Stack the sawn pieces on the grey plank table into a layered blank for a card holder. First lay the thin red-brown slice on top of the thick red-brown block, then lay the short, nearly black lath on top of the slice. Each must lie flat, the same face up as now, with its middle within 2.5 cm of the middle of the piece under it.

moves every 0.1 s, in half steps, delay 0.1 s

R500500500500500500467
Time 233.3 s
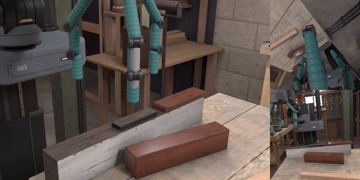C521 R498544370500600500429500429128e457459411

R504502509500496500500
R509506525500492500500
R518510545500488500500
R526514563500486500500
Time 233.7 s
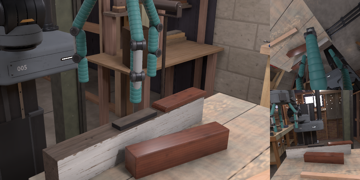C521 R499545374500600500432500426112e457459412

R530518577500486500500
R532520586500486500500
R534520590500486500500
R536520591500488500500
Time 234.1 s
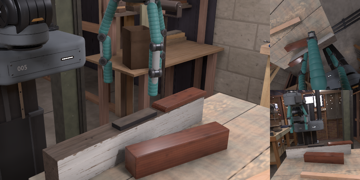C521 R507550393500600499442499419095e459457422

R536520591502488499500
R536520591502486499500
R534520592503486501500
R534522592503486501500
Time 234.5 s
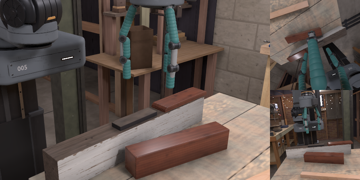C521 R514554413500600500450500413095e464456430

R536522591500486500500
R536520591500486500500
R534520592502486499500
R534522590502486499500
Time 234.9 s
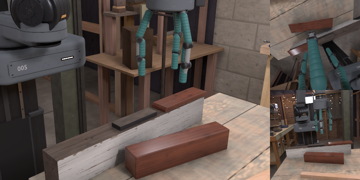C521 R522559433499600500459499409095e471457438

R535526587502488499500
R535532589502488499500
R531538578501486497500
R522542560501486497500
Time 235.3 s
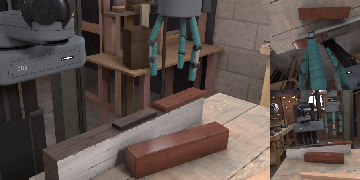C521 R529566452499600500469499405095e481459447

R514540536502490499500
R507534516
R502522505
hold
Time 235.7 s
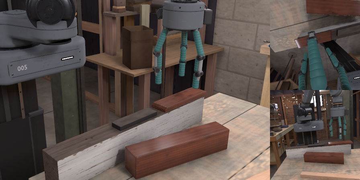C521 R531574457499600500473500404095e487462450

hold
hold
R501502497
R502512499
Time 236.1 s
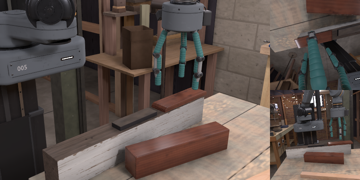C521 R531574457500600500473500404095e487462450

R500524500
R500532500
R499534498499500498500
R499528498
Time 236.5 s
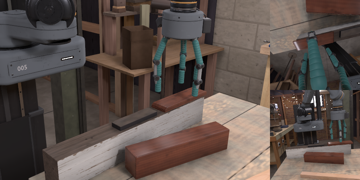C521 R531580457500600500473500404095e491464450

R500520500499500498460
R500512500500500500460
R501508502500498500460
R500506500500500500460
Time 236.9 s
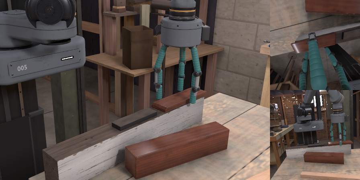C521 R531583457500600500473500404078e493465451

R500502500500500500460
R500500500500500500460
R500500500500500500490
R500500500500500500490
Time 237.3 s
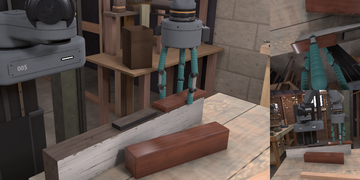C521 R531584457500600500473500404067e493465451

R500500500500500500490
hold
hold
R499486498
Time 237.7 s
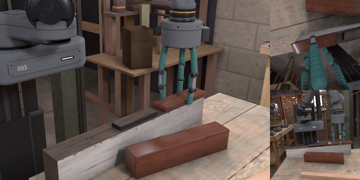C521 R531584457500600500473500404066e493465451

R500472496
R499460483500506500500
R496456467500512500500
R493468440500514500500
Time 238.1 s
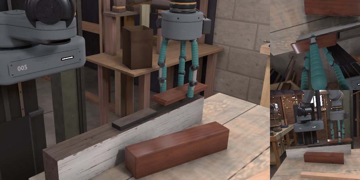C521 R531576453500600500469500405066e487462448

R490482415500514500500
R491494401500514500500
R491500397500514500500
R491504401500514500500
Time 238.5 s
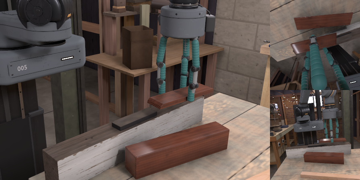C521 R529574433500600501459501409066e484462437

R491510412498512501500
R493524431498512501500
R496536456498512501500
R498536477499510498500
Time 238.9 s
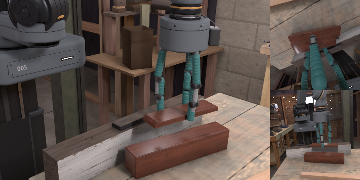C521 R527579418499600501451500413066e486465428

R499526494
R498512501
R500502500
R500500500
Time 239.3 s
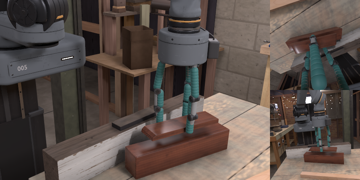C521 R527582417500600500449501414066e487466427

hold
R500502500
R500510500498498501500
R500522500
R500528500
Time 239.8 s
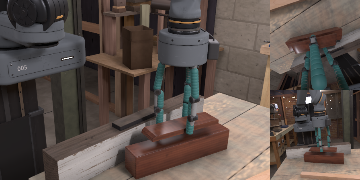C521 R527584417500600500450500414066e489467427

R500524500
R498516501
R500510500
hold
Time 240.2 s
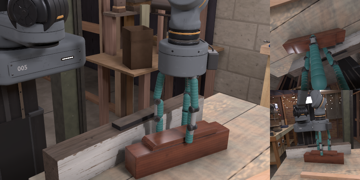C521 R527589417500600500450500413066e491469426

R500504500500500500522
R500502500
hold
hold
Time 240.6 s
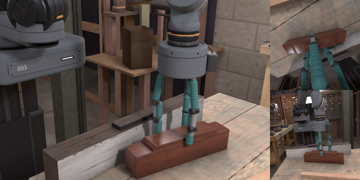C521 R527589417500600500450500413077e492469426

hold
hold
hold
hold
R500482500
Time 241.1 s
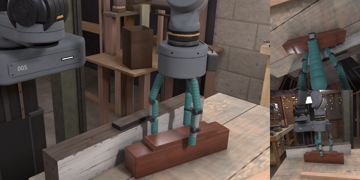C521 R527589417500600500450500413088e492469426

R500460500
R496440502
R489432505500498500482
R468436512501490502500
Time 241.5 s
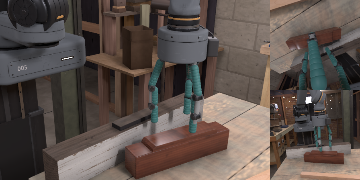C521 R526577417501600500450500413087e484464428

R445450520501482502500
R426470526501478502500
R420490527501478502500
R426502526501478502500
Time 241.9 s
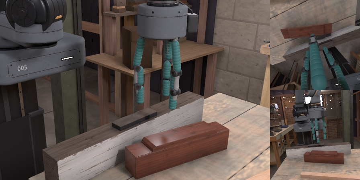C521 R514570421501600500462500408070e472458431

R439510521501478502500
R458514514501486502500
R475516509
hold
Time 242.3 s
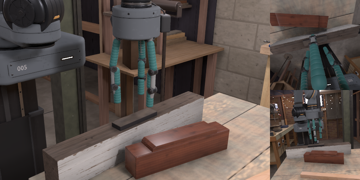C521 R502573426501600500474500404070e463456433

R498504501
hold
hold
R499512498
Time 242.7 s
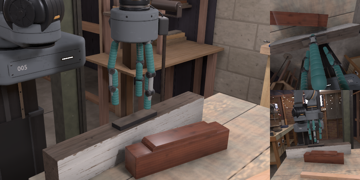C521 R502573426500600500473500404070e463456433

R499524498
R498532501e526510489
R498534501e524512485
R497528499e519512489
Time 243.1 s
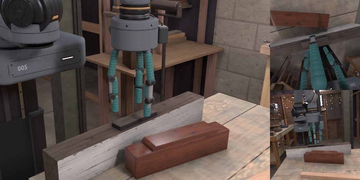C521 R502579426500600500473500404070e467457431

R500518500500500500460e512510492
R501512502500500500460
R500510500500500500460
R500506500500500500460
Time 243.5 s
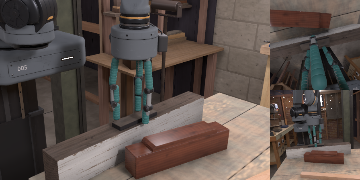C521 R502583426499600500473500404055e471459429

R500502500500500500460
R500500500500500500460
R500500500500500500490
R500498500500500500490
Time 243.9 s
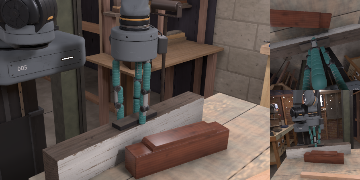C521 R502583426499600500473500404043e471459429

R502488499500500500490
R504476498500502500500
R511464495500508500500
R525458491502512499500
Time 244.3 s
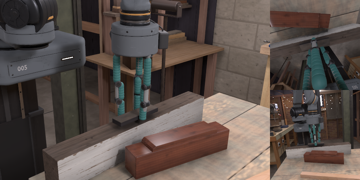C521 R502580425499600500472500404043e469459430

R549466482502516499500
R571480473500518500500
R581494470498516501500
R579504471499516498500
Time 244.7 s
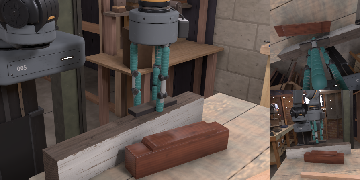C521 R514573421499600501461501408043e471459429

R564514476498518496500
R546522481498516496500
R526524490
R512522497499502498500
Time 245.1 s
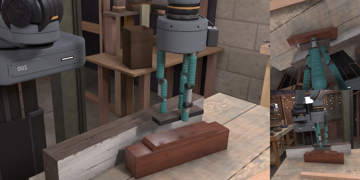C521 R527577416500600501450500413043e482464426

R504512498
hold
hold
hold
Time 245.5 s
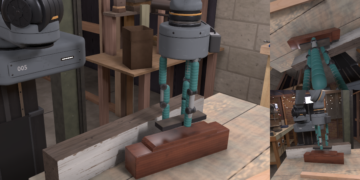C521 R528579416501600500450501413043e484466426

R501512502
R501522502501502502500
R501528502
R500526500
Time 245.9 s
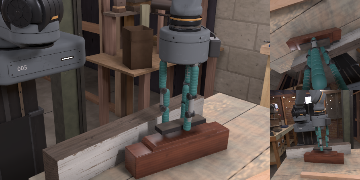C521 R528583416500600501449500414043e487467425

R500518500
R500510500
hold
hold
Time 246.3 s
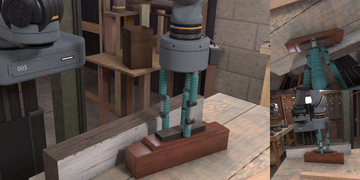C521 R528585416500600500449500414043e489469425

R500502500500500500522
hold
hold
hold
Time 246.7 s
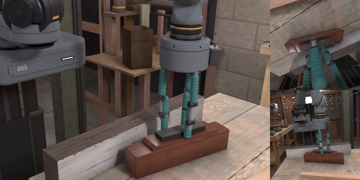C521 R528586416499600500449500414055e489469425

hold
hold
R500494500
R500484500
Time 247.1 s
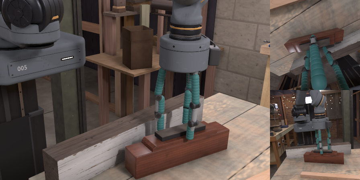C521 R528585416499600500449500414065e489468425

R500470500500500500530
R498456501
R500442500
R500430500
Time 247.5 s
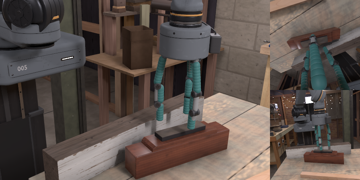C521 R528576416500600500449500414077e483465426

R500424500e460480505
R500424500
R500434500
R503448501
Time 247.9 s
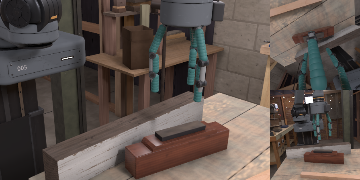C521 R527560416500600500449500414095e476461428

R503468501
R500486500
hold
hold
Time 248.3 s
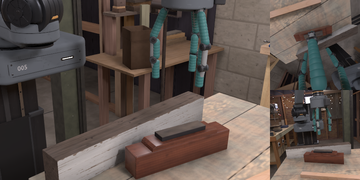C521 R527556416500600500449500414095e474460428

hold
hold
hold
hold
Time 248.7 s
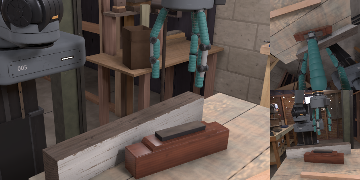C521 R528556416499600500449500414095e475460428

hold
hold
hold
hold
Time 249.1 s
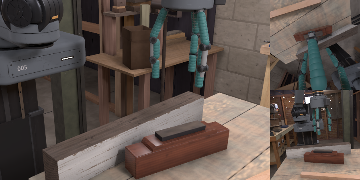C521 R528556416499600500449500414095e475460428

done
